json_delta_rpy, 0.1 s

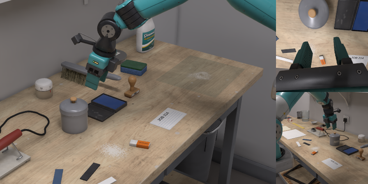R 784 175 1057, 26 6 -96, 24 -97 0, 50. Camera -17 1156 1683, 49 -74 -47, -83 -56 3

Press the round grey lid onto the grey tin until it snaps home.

{"done": true}
